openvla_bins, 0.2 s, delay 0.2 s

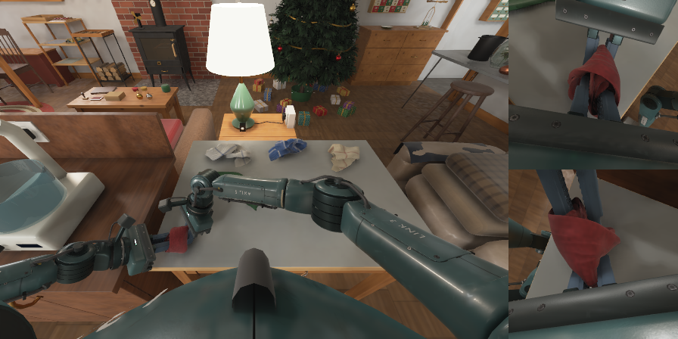R -200 204 562, -38 82 43, -58 -58 57, 10. L -223 199 534, 68 5 73, 58 58 -58, 13. Base. Head 0 45. Camera 1324, 0 -71 -71

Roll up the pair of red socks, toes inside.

128 128 128 128 128 128 19 124 127 125 128 128 128 29 128 128 128 128 128
